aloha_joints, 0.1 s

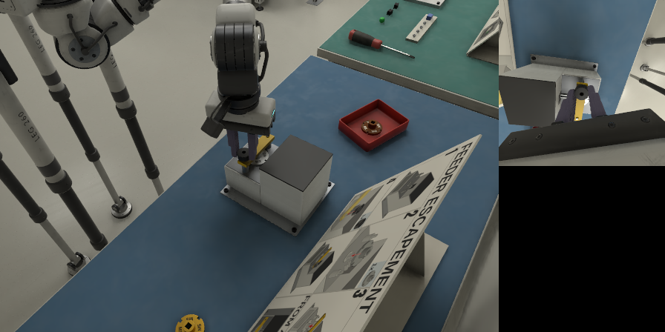R joints -47 112 86 115 68 85 -164, 659 -97 121, -1 0 -100, -99 -13 1, 23. Torso joints 598. Camera 895 -547 660, -30 59 -75, 92 39 -5
[-0.827, 1.953, 1.496, 2.000, 1.181, 1.483, -2.866, 0.21, 0.598]

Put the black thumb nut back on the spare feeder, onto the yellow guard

[-0.824, 1.949, 1.505, 2.006, 1.189, 1.475, -2.871, 0.12, 0.598]
